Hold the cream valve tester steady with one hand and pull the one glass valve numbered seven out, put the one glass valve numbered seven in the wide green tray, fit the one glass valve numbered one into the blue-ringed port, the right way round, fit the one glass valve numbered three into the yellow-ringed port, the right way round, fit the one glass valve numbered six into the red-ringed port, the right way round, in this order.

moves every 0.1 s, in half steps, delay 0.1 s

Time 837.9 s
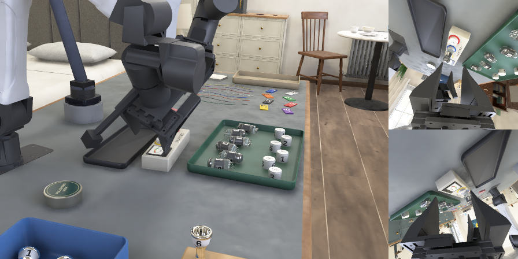C520 R484569421519574564413482546071 L495556459469582452595521476044

R499502522503462473500 L460498459480562484500
R498502518504472480500 L465498459480554486500
R498500511502484489500 L472500469483542489500
L480500477489532493500
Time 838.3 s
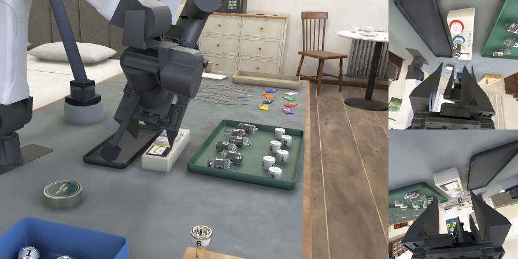C520 R485569424516571569403498525071 L489555452460579454580505440044

R496500508502496499500 L485500486492520496500
hold
hold
hold
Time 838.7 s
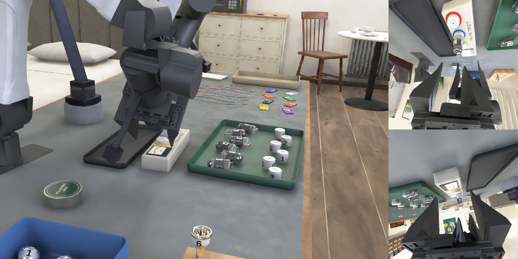C520 R485570424515571569403499523071 L487555450458579455573500432044

R501504516501498497500 L498518494501502504500
R508508529499498492500 L500534494
R510516541501498489500 L497546492500500506500
R511520545501498489500 L499552496500500506500
R508534542502496493500 L501554497
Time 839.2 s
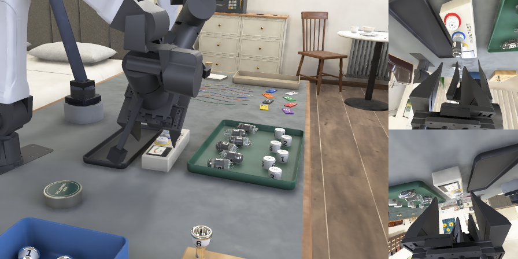C520 R486572429517571569402503522071 L487559449457578455573501432044

R505546534503498497500 L502556499
R502546525503498501500 L501548502
R500540519 L499540503
R496530514 L501530502
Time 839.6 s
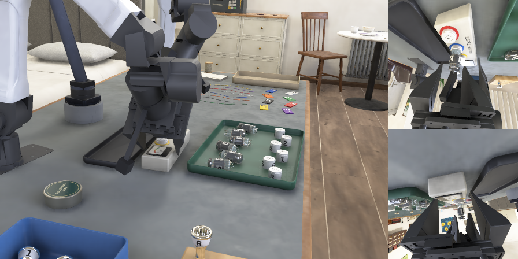C520 R488579434519570569402506521071 L487567448456577455573502432044

R494520508 L501522502
R496512506 L499516503
hold
hold
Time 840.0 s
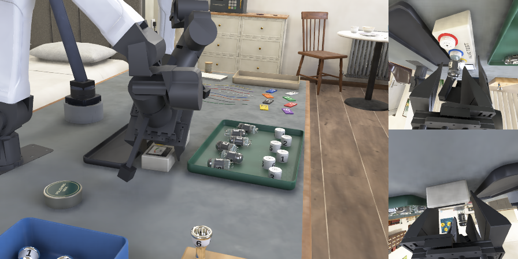C520 R488582436519570569402506520071 L487570448456577454573502432044

R495508504501500504460 L499512503503500503460
R495508504501500504460 L499512503503500503460
R495506504501500502460 L499512503501500502469
R495506504501500502490 L499510503
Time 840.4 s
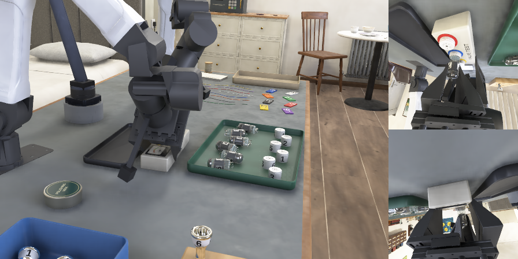C520 R488582436518570569402506520056 L487570448455577454573502432021

R495506504501500502490
R495506504501500502490
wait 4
R485520493494500508500 L499504503
R475534483486500513500 L500498500498500501500
R467546478481500517500 L499482490492502501500
R458556470477500520500 L497466478485502501500
R453562468474500524500 L498446469477504502500
R450566465473500526500 L497430461471504502500
R449566463471500527500 L494426458
L496428459471504502500
L498426458
hold
L494426458470506504500
L495416455470506517500
L494406453469508528500
L491404450466508512500
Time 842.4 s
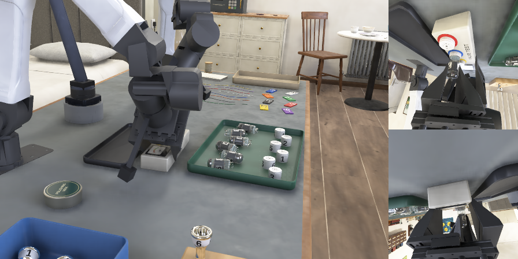C520 R488583436518571569402505520056 L487569448452575454573505432021

L490406446459504487500
L493406443453502470500
L494404441450502466500
L497406444456504490500
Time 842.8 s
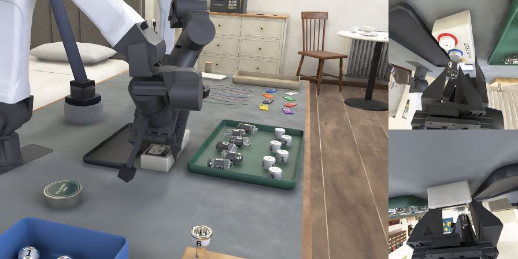C520 R488583436518571569402505520056 L486569448459578453573498431021

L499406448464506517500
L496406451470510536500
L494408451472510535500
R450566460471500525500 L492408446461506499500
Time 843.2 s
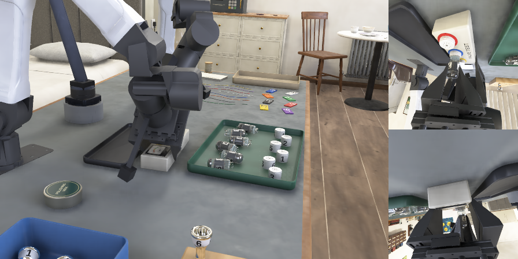C520 R488583436518570569402505520056 L487569448451575455573506432021

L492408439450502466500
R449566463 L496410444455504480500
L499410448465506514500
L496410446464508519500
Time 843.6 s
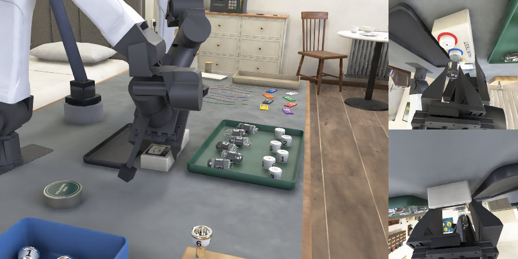C520 R488583436518570569402505520056 L487569448458577453573498432021

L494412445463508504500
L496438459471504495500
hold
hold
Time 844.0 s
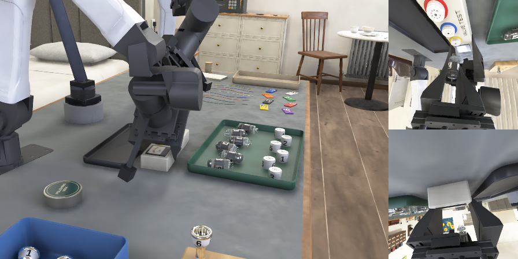C520 R488583436518570569402505520056 L487559442454568443572491431021

hold
R465548472479500518500 L495476498
R477532483487500513515 L503462501497500499500
R489516491494500506500 L533462510506494494500
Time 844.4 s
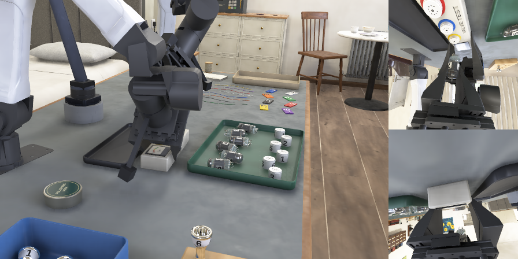C520 R488583436518570569402506520056 L487558442454568443572491431021

R497504499499500503500 L567470521513486489500
R500502500498500501500 L598478532518480485500
R499500498 L614492541524478483500
R502486493497500499500 L614508543529480486500
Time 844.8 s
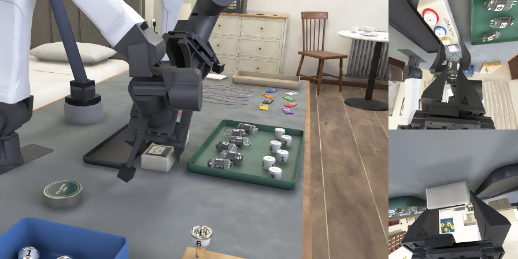C520 R488582436518570569402505520071 L497552446463575445577492436021

R505468490497500497500 L612520544530482488500
R505436484494498494500 L611530544530482488500
R507408478492498490500 L612538548530482488500
R519392481485492480500 L609546545528484490500
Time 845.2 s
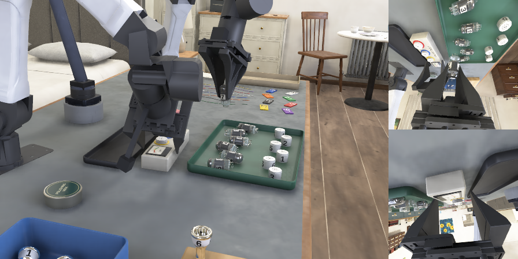C520 R487575434518571568402506519071 L522556455478588459585496447021

R530388488477486470500 L604554544527486493500
R537394491471484459500 L597564543525488493500
R536406494470482455467 L582572541524492496500
R515424495468482456500 L554572528516494499500
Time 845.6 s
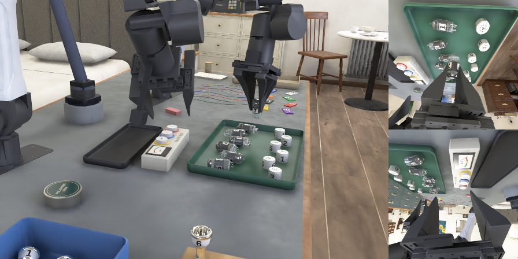C520 R493556432527576559404528508071 L541567464486595473589500455021

R492436494467482454500 L526566514510498499500
R459448491467482454500 L511548509
R437462488467484454500 L505536507
R428476487469488460500 L499526504
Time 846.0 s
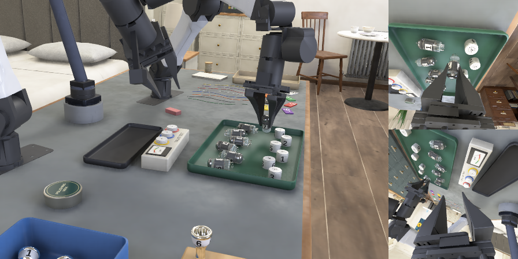C520 R490544431544577547417554489038 L546576466488597477590501457021

R430486488474490467500
R444494490480492477500
R459500493486494484500
R475504496
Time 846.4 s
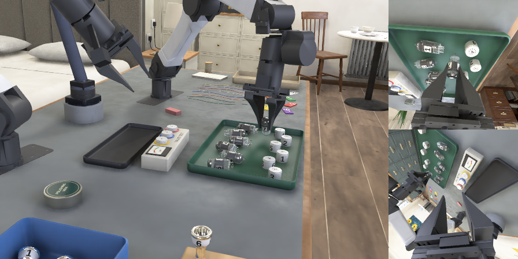C520 R477540428557573538430567475038 L546577466488597477590501457021

hold
hold
R498504501498500501500
hold
hold
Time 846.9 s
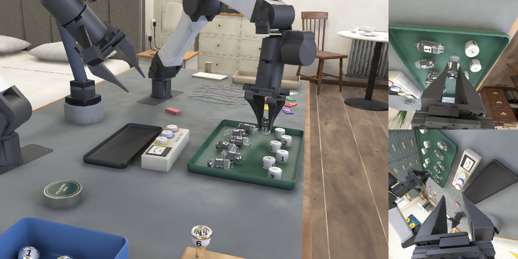C520 R475540428558572537432568473038 L546577466488597477590501457021

L499518503503500501509
L495522504503500501509
L491536499505500502509
L485546493508500504509
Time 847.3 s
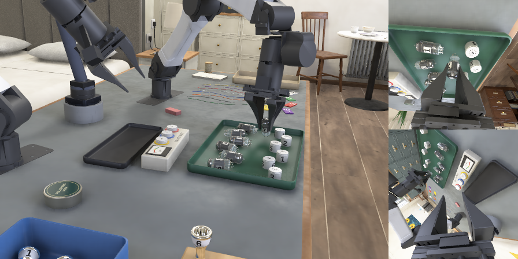C520 R475540428558573537432568473038 L545578466488597477590501456021

L480556486508500506509
L476566481507502508509
L478560486506502506500
L486542496506500506509
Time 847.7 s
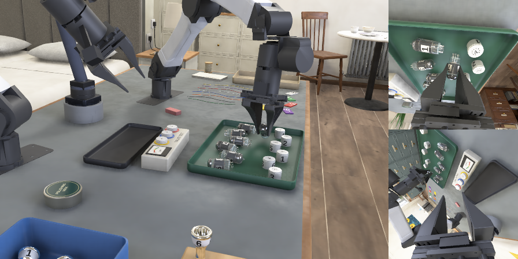C520 R475540428558573537432568473038 L544581463488597478590501456022

hold
L491532503505500507509
hold
hold
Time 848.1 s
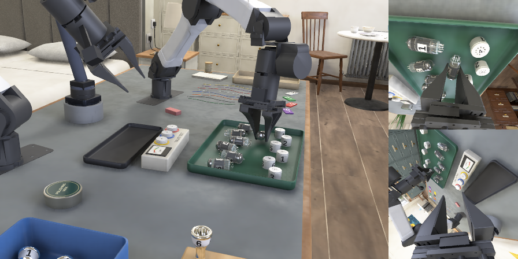C520 R475540428558573537432568473038 L543583462488597479590501456022

hold
hold
L492514503503500503500
L496502499501500502500
L496500499
L496500499501500502513
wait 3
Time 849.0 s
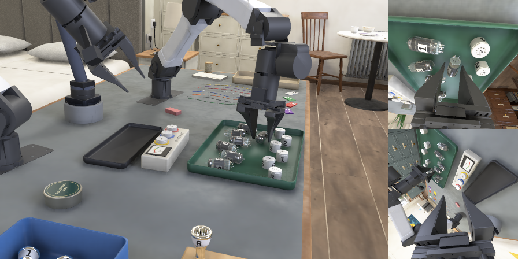C520 R475540428558573537432568473038 L543583462488597479590501456035

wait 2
L497482497498500501500
L497464497498498501500
L500440500498490501500
L501424504499480498500
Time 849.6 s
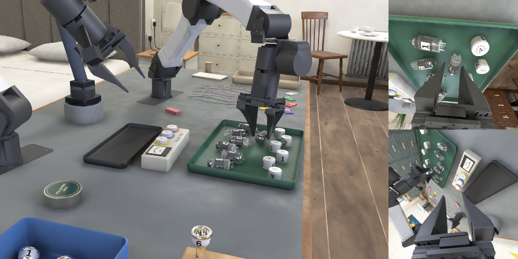C520 R475541428558573537432568473038 L543580463488597479590502457035

L500432506500466500500
L502448512501454502503
L498468513501446504500
L500480517504444505500
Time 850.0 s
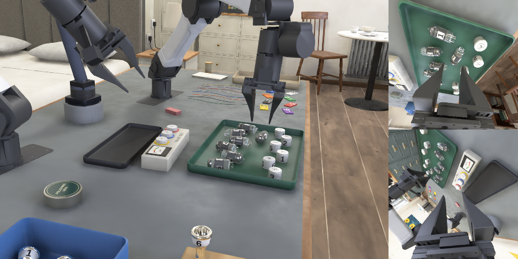C520 R475541428558573537432568473038 L542572464490597479598505480038

L500486517504444505500
L500490519504444505500
L498492520504444505500
L498494520504444505500
